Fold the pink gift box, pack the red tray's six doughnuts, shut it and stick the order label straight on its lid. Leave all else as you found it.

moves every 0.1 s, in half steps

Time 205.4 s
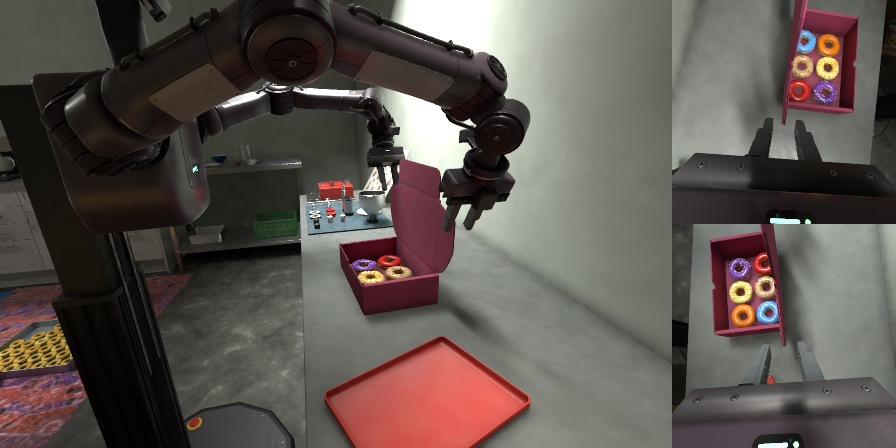C518 R559559399491588546599503515031e490479342 L542559491508588454403498478022e458483515

R492532518 L498534480
R492528515500502500491 L498528483
R494516508500500500500 L498516489
R496504501
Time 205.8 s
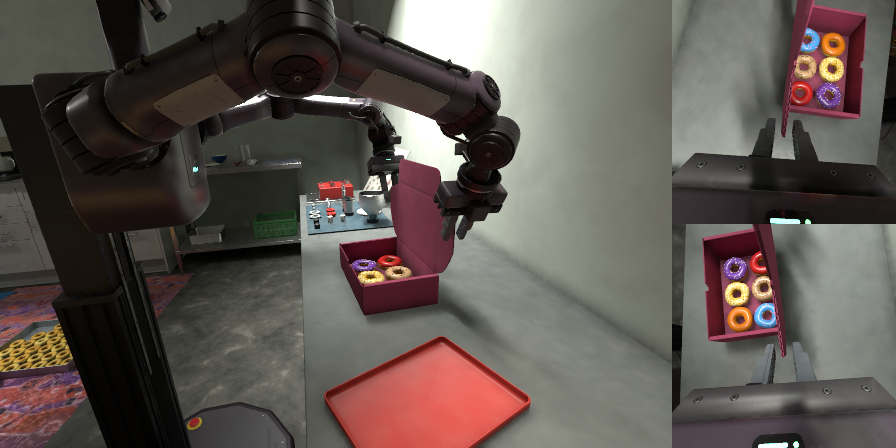C518 R559564402491588546599503514023e491482342 L543564488509588454403498477022e458487516

L496498498
R496498498500500500478 L494498500500500500478
hold
hold
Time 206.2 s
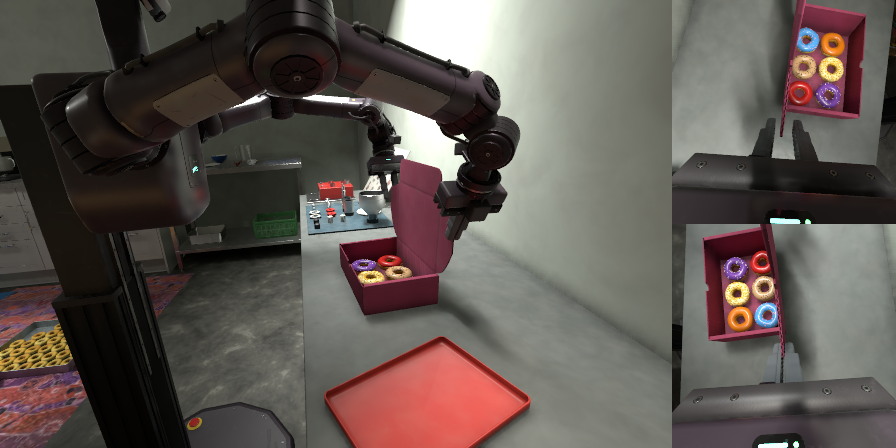C518 R559564402491588546599503514003e491482342 L542564488509588454403498477022e458487516

hold
hold
hold
hold
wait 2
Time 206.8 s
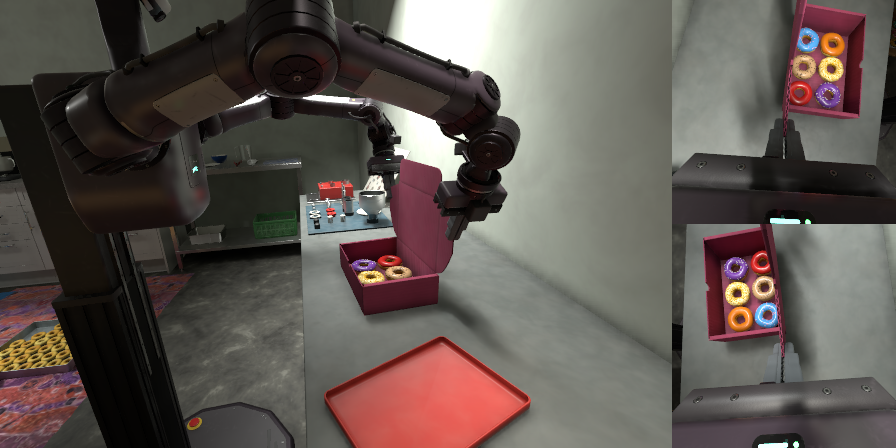C518 R559564402491588546599503514002e491482342 L542564488509588454403498477002e458487516

hold
L497496497
R496498498 L497496497500500500500
hold
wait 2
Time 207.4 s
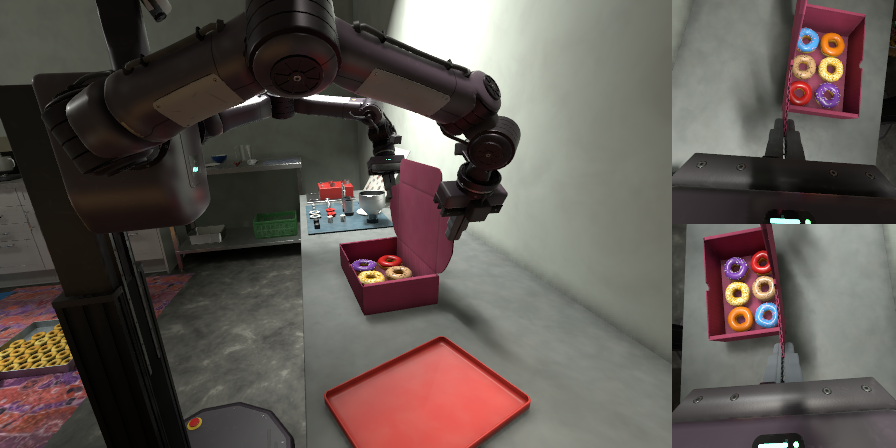C518 R558564402491588546599503514002e491482342 L542564488508589454403497477002e459487516

R486500499499524499500 L486500494500476500500
R476500500499546499500 L476500489500454500500
R470500503499554499500 L470498485500448500500
R472500504499554501500 L474500483500446500500
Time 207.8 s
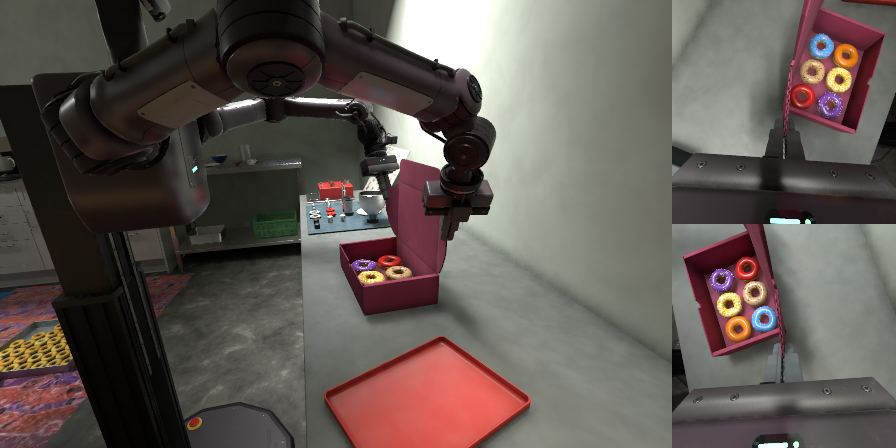C518 R555564402505589546599502486002e487483330 L538564487521589460413498451002e449490527

R476500509500554500500 L480500481500446500500
R475500512500554500500 L483500478500446500500
R475500515499554501500 L484500477499446501500
R477500516499554501500 L484500477500446500500
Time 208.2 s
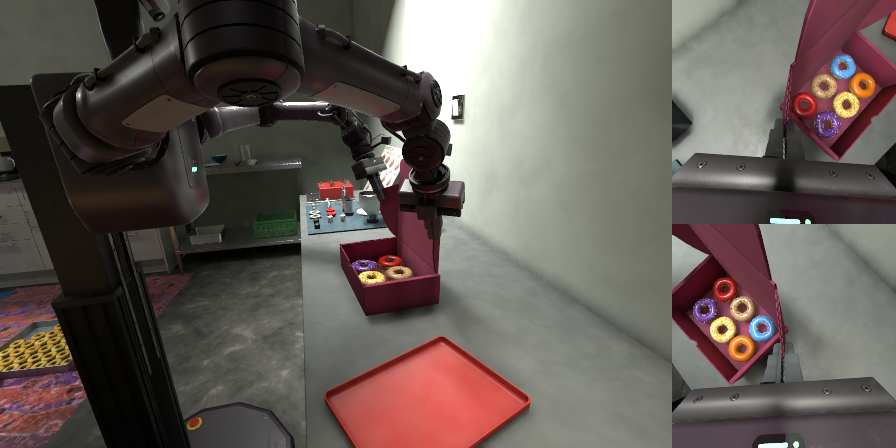C518 R550564404523589539585501447002e483486322 L535564483536589472441499419002e442493533

R478502517500554500500 L484500474500448500500e503496497
R477502519500554500500 L486500473499448499500
R478502520501554499500 L488502473500448497500
R478504520500552497500 L488502473499450496500
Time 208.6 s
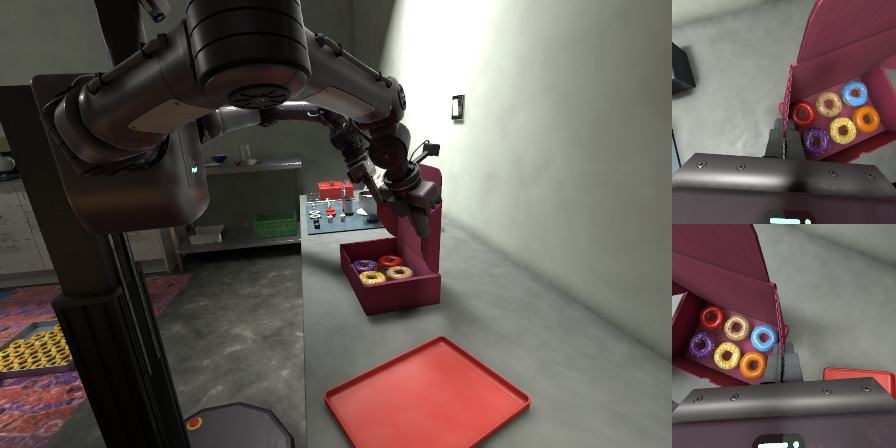C518 R545564407539588526556500417002e485486325 L532564478545589490478500402002e444492532

R479506519503548494500 L487504474499454493500
R477508516503542492500 L485506475500458489500
R477510513505538487500 L484510477501462486500
R477512510505532485500 L481512479501468483500
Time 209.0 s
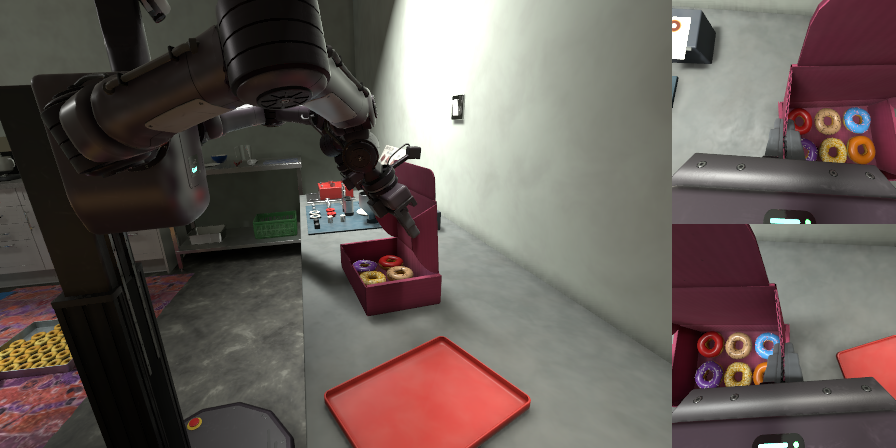C518 R541565411553584513525500403002e488486332 L529565473554584507511501401002e449493527

R473516506506522480500 L477516483501478477500
R472520502507514475500 L474520486503488473500
R470524497505506471500 L472524490504496469500
R469528493506500468500 L469528493506502468500e488524514
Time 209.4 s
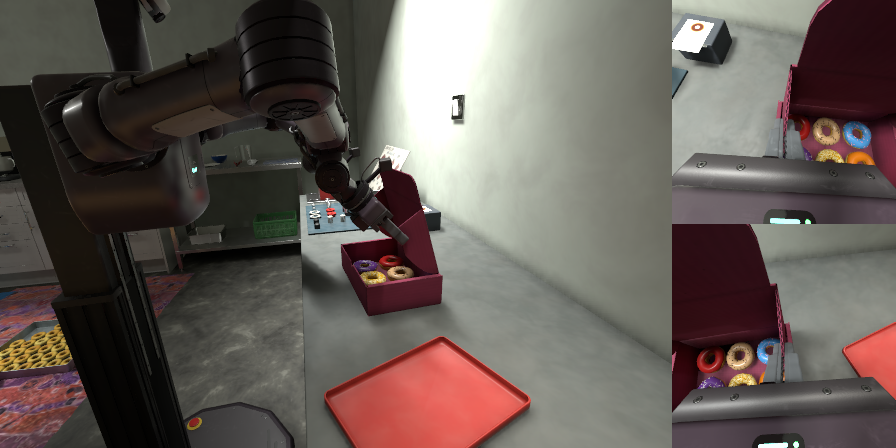C518 R536569412570571511513502401002e490489336 L525569471569570515522499403002e450497527

R471528495503496468500 L471530495506504468500e484518515
R473528495503496468500 L473530495507504469500e491504508
R478528496503496470500 L475530493507504472500
R482524495503496473500 L476528495507504475500
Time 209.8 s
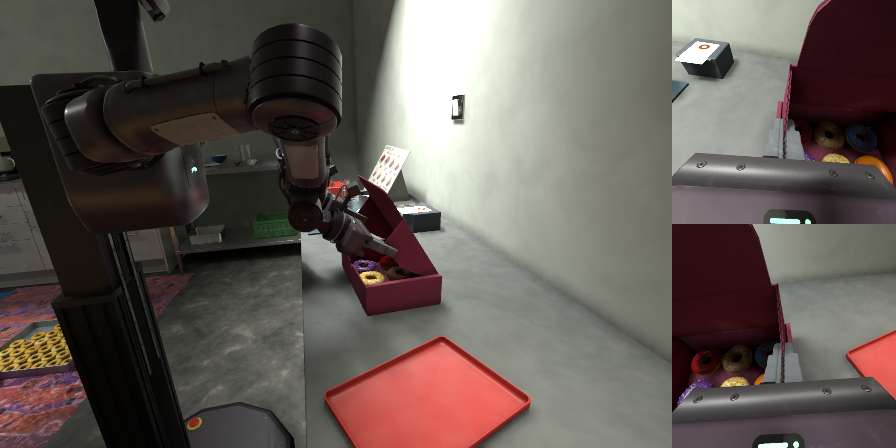C518 R530576410585550515516501401002e492494338 L519575470585550517520499402002e450497528

R485520495501496477500 L480524499505504479500
R492510497 L490514501503504489500
hold
R499498501
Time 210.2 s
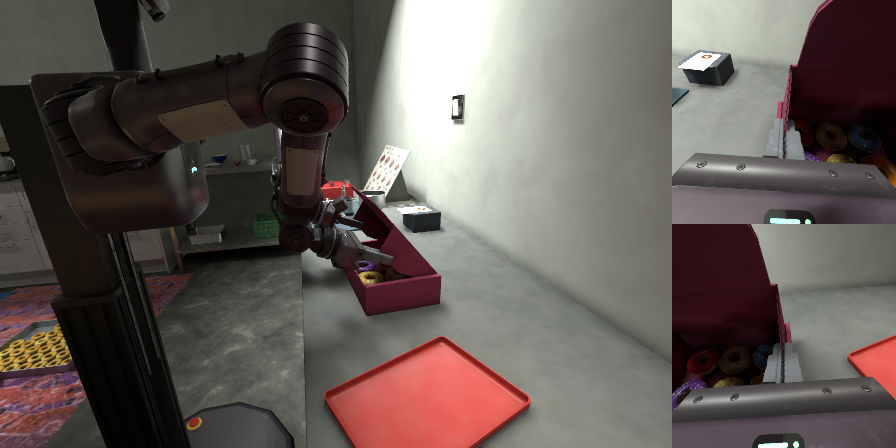C518 R528579410590540517518500402002e493492344 L517578470590540517518500402002e458487517

hold
L497502500
R499500501500500500518
hold
